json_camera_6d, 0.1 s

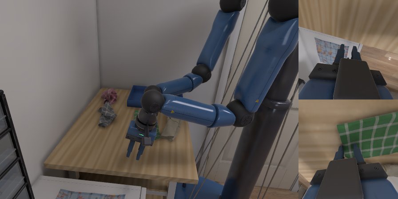R 0 173 941, -7 88 47, -7 -48 88, 32. L -56 198 716, -30 86 42, 95 31 6, 26. Base. Camera 583, 6 -90 -44
{"right": {"position": [0.000, 0.173, 0.941], "rotation": [-0.995, -0.025, -0.095, -0.071, -0.475, 0.877], "gripper": 0.032}, "left": {"position": [-0.056, 0.198, 0.716], "rotation": [0.078, -0.415, 0.907, 0.950, 0.305, 0.058], "gripper": 0.026}, "base": [0.000, 0.000, 0.000]}

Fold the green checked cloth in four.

{"right": {"position": [0.000, 0.174, 0.944], "rotation": [-0.995, -0.025, -0.094, -0.071, -0.478, 0.876], "gripper": 0.028}, "left": {"position": [-0.056, 0.198, 0.716], "rotation": [0.078, -0.415, 0.907, 0.951, 0.305, 0.058], "gripper": 0.026}, "base": [0.000, 0.000, 0.000]}
